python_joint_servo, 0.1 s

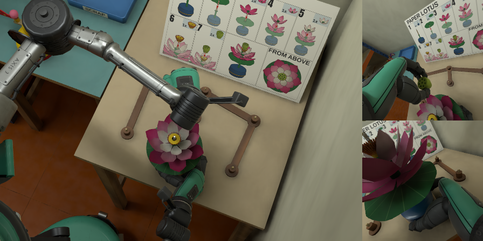R joints 41 4 -70 68 64 -18 40, 441 245 28, -28 80 -53, 95 33 0, 84, tips 16 -4 124, 24 95 126, 6 95 125, -9 41 57, -21 40 52. L joints 99 55 -93 103 65 -116 128, 484 323 247, 1 0 -100, -6 -100 0, 24, tips 15 -28 124, 23 -66 125, 6 -66 125, -10 -42 56, -22 -42 51. Torso joints 299. Base. Camera 378 -141 1343, 7 35 -93, 99 -17 1
right.servo_j([0.722, 0.077, -1.221, 1.190, 1.112, -0.323, 0.697])
right.gripper.move(0.084)
right.move_thumb(0.016, -0.004, 0.124)
right.move_index(0.024, 0.095, 0.126)
right.move_middle(0.006, 0.095, 0.125)
right.move_ring(-0.009, 0.041, 0.057)
right.move_little(-0.021, 0.040, 0.052)
left.servo_j([1.734, 0.960, -1.624, 1.800, 1.129, -2.017, 2.239])
left.gripper.move(0.024)
left.move_thumb(0.015, -0.028, 0.124)
left.move_index(0.023, -0.066, 0.125)
left.move_middle(0.006, -0.066, 0.125)
left.move_ring(-0.010, -0.042, 0.056)
left.move_little(-0.022, -0.042, 0.051)
torso.move(0.299)
base.move(0.000, 0.000, 0.000)

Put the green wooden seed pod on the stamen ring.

right.servo_j([0.724, 0.073, -1.226, 1.181, 1.115, -0.320, 0.694])
right.gripper.move(0.070)
right.move_thumb(0.015, 0.020, 0.126)
right.move_index(0.023, 0.084, 0.127)
right.move_middle(0.006, 0.084, 0.125)
right.move_ring(-0.010, 0.041, 0.057)
left.servo_j([1.906, 0.859, -1.829, 1.842, 1.382, -2.021, 2.553])
left.gripper.move(0.009)
left.move_thumb(0.016, -0.047, 0.118)
left.move_index(0.022, -0.057, 0.123)
left.move_middle(0.006, -0.057, 0.122)
left.move_ring(-0.011, -0.042, 0.056)
left.move_little(-0.021, -0.041, 0.052)
